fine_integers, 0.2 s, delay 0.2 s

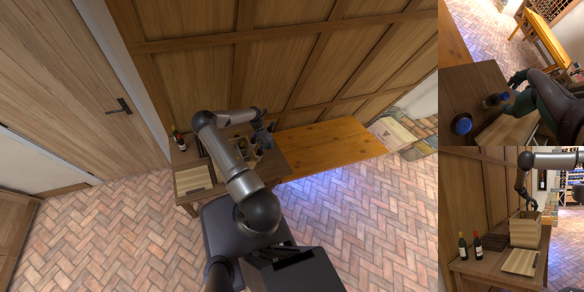R 448 -274 203, 0 0 -100, -83 -56 0, 46, tips 15 16 124, 24 78 126, 6 77 126, -10 40 66, -21 39 60. Base. Camera 11 135 990, 53 -14 -84, -26 -97 0
44791,-27441,20310,-27714,14769,-24,4585,1506,1640,12432,2381,7752,12562,603,7697,12551,-978,4015,6609,-2147,3931,5951,0,0,0

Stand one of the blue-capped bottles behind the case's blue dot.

44905,-27475,17398,-27657,14894,-14,1341,1507,3575,12447,2392,6217,12577,603,6175,12572,-982,4013,6616,-2156,3930,5952,13,-9,-3
